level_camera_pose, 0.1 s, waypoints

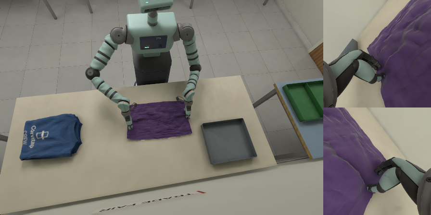R -160 1188 370, 1 100 -1, 21 -1 -98, 41, tips 13 12 105, 18 65 106, 3 66 105. L 269 1190 457, 1 100 -2, -21 2 98, 18, tips 13 -24 103, 18 -53 105, 3 -57 105. Base. Camera 1202, 6 92 40, 100 -6 0
R460797342501600499521499402041t500500500i500500500m500500500 L567797364501600498479502598018t500500500i500500500m500500500 B500500500

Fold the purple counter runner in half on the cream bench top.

R460796342500600499521499402039t499502499i500501500m500499500 L567797364500600499479501598020t500503501i500499500 B500499500
